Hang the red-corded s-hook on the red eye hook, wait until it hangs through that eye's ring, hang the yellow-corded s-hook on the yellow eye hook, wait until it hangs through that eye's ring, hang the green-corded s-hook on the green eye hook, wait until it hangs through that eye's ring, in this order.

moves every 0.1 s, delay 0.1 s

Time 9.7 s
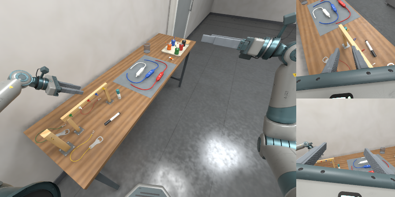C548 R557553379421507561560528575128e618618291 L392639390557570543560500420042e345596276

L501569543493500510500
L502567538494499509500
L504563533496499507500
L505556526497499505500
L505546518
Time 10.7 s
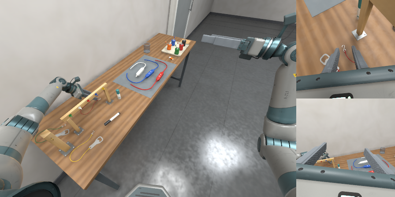C548 R557553379421507560560528575128e618618290 L394680412547582534560499420042e372610305

hold
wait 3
L501498498
L501497497
hold
hold
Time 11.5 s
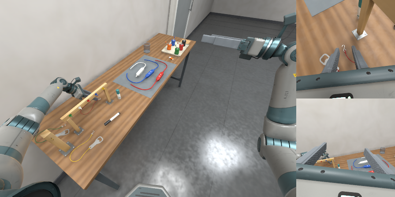C548 R557553379421507560560528575128e618618290 L394681412546582534560500420042e372611305

hold
L500499499500500500497
L501500500
L502501501
L503503502500499501495
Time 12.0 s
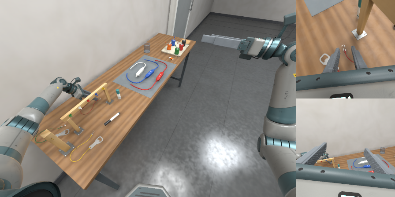C548 R557553379421507560560528575128e618618290 L394681412546582534560500420039e372611305

L503504503
L503505503
L503505503501499500500
L504505503501499500495
L504505503501498500500
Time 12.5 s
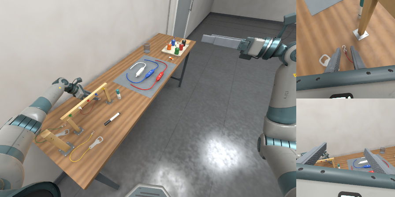C548 R557553379421507560560528575128e618618290 L395683413545582535561500420034e374611306

L504504503
L503504503500498500500
L503504503500499500496
L503505503500499500500
L503505503500499500500
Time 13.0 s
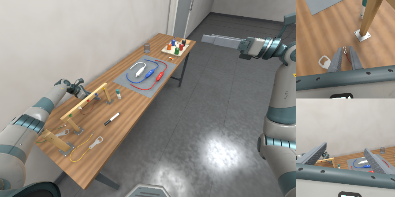C548 R557553379421507560560528575128e618618290 L396685415545582536562500422025e376612307

L503504503
L502505502
L501505501
L501506500
L500506499500499500500
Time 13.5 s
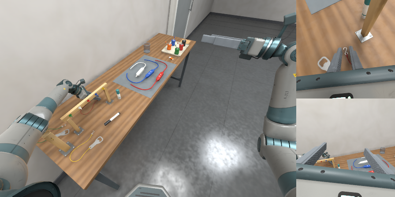C548 R557553379421507560560528575128e618618290 L397688417545582536563500422025e378612309

L500507499
L501507498
L501507498
L501498498
hold
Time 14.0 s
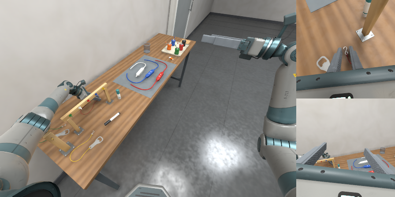C548 R557553379421507560560528575128e618618291 L397690417544582537563500423025e379613311

hold
hold
hold
hold
L501499499500500501493
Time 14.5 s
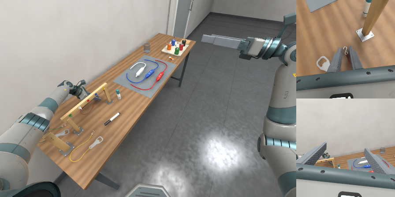C548 R557553379421507560560528575128e618618290 L397690417544582536563500423025e379613310

L501500499500500500489
hold
L500500499501500500496
hold
L500500499500500500496
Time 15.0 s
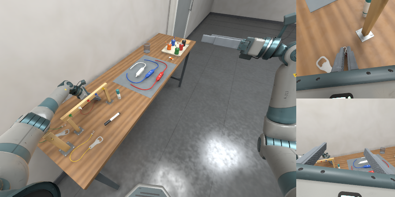C548 R557553379421507560560528575128e618618290 L397690417544582536563500423010e379613310

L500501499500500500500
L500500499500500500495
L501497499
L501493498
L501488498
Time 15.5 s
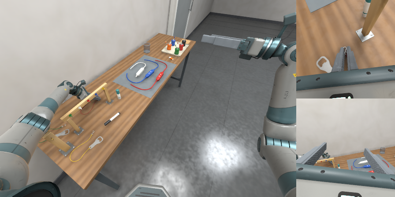C548 R557553379421507560560528575128e618618290 L397690417544582537563500423009e379613310

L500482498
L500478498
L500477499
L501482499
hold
